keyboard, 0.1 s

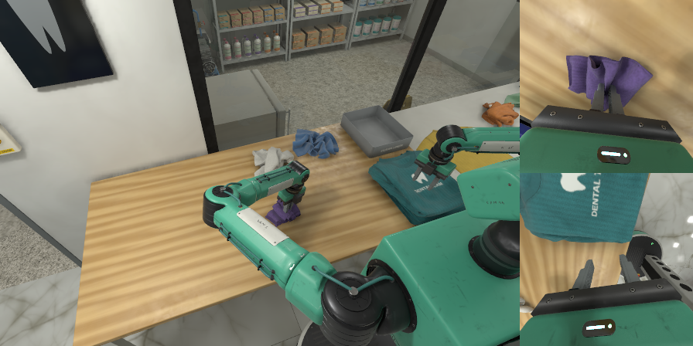R 591 790 654, 0 100 -1, 62 -1 -79, 49. L 94 960 659, -13 99 -11, 79 17 59, 9. Base. Camera 990, -2 74 67, 100 2 0

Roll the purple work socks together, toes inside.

L> x5
